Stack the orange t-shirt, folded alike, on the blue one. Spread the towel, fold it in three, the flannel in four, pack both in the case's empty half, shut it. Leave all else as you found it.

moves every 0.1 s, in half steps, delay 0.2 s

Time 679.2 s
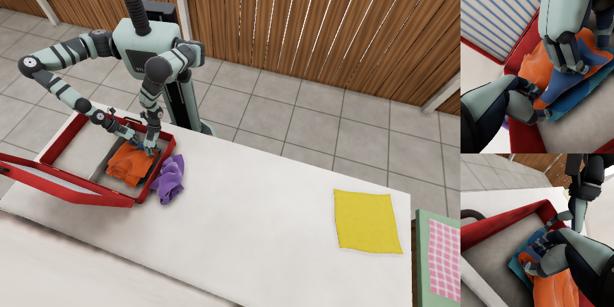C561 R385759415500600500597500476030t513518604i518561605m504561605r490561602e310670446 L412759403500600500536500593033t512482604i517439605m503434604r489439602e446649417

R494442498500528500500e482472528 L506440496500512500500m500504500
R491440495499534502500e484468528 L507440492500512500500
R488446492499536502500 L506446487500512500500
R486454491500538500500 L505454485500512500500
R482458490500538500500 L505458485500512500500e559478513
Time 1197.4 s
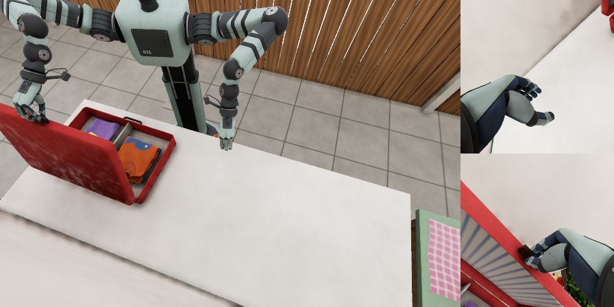C561 R350661378488595469466467412004t513528605i519544606m504545605r490545602e324609464 L502703378500600500506500600044t513489604i518432605m503432605r490432602e546627450

R519514549492500504500
R518512542492502504500
R514510532495502503500
R511508525497500501500
R506504515497500501500
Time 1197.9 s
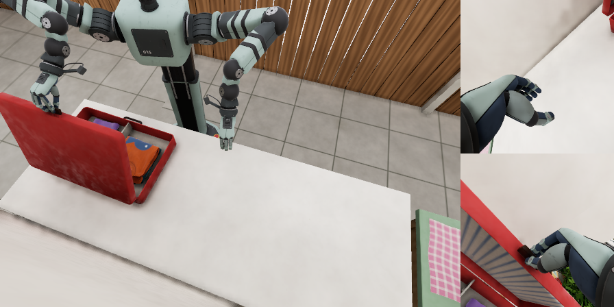C561 R355664389485591461467459415004t513527605i519544606m504545605r490545602e325606466 L502703378500600500506500600044t513489604i518432605m503432605r490432602e546628450

hold
hold
hold
hold
R502500501 B499500500
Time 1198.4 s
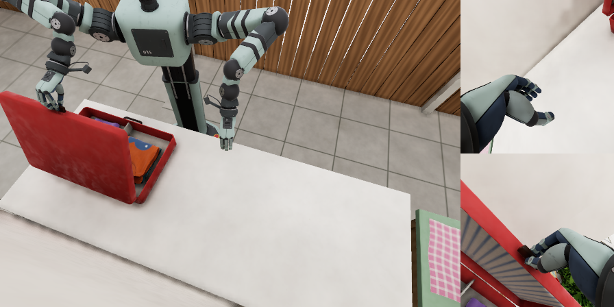C561 R355665391485590460468457416004t513527605i519544606m504545604r490545601e326606466 L502703378500600500506500600044t513489604i518432605m503432605r490432602e546627450

R503500497 B498501499
R504500495 B496501498
R503500492 B495501498
R504500489 B495501498
R503500486500498500500 B494502497
R503498484t504530486i497481491m500495498 B493502496
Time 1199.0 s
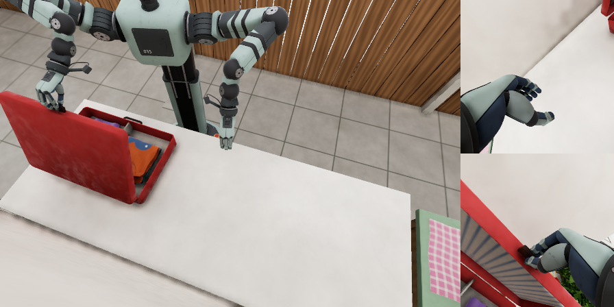C561 R355665391485590460467457416004t513527605i519543606m504545604r490545601e327606467 L501703379500600500507500600044t513489604i518432605m503432605r490432602e546628451

R504500482 B492502496
R504500480500498500500 B491502495
R504500476 B490502495
R504500474501498498500 B489502495
R503500473500498500500 B488503494
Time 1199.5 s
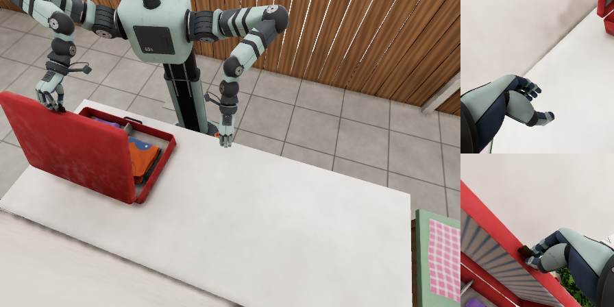C561 R355665391484590460468457416004t513527605i518543606m504545605r490545601e328607471 L501703382500600500508500600044t513489604i518432605m503432605r490432602e547627453

R503500472500496500500 B487503493
R504500470e499512483 B487503493
R502500469500498500500 B487503494
R501498466500498500500 B486504493
R504500463500498500500 B485504493
